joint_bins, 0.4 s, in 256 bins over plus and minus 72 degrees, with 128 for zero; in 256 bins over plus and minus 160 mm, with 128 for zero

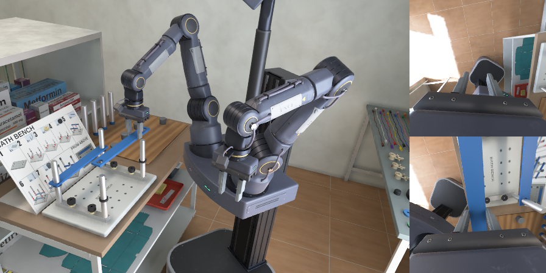R joints -16 10 -7 116 -22 59 -15, 367 -208 986, -1 -1 -100, 59 -81 0, 37. L joints -15 -12 -21 113 -25 77 25, 296 339 1063, 0 0 -100, 43 -90 0, 42. Torso joints 502. Base. Camera 765 898 1618, -48 -74 -47, -86 51 8

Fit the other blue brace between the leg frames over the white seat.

127 136 130 127 127 122 129 0 128 128 128 128 128 128 128 97 128 128 128 128
